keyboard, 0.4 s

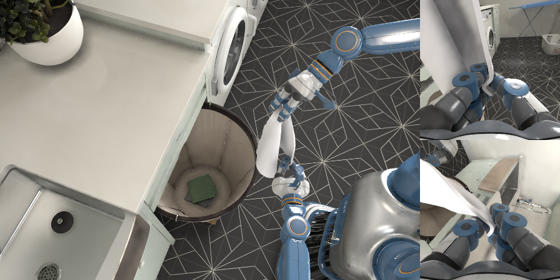R 158 766 443, -66 57 -49, -46 -82 -33, 0, tips 0 -7 117, 18 8 120, -21 5 118. L 206 988 375, 6 24 97, 99 8 -8, 0, tips 0 7 116, 18 -9 120, -19 -7 119. Camera 1898, -3 90 43, 100 4 0

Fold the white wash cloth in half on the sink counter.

R> a11 r4 w6 e3 j2 L> a20 r18 s4 k2 q2 j4
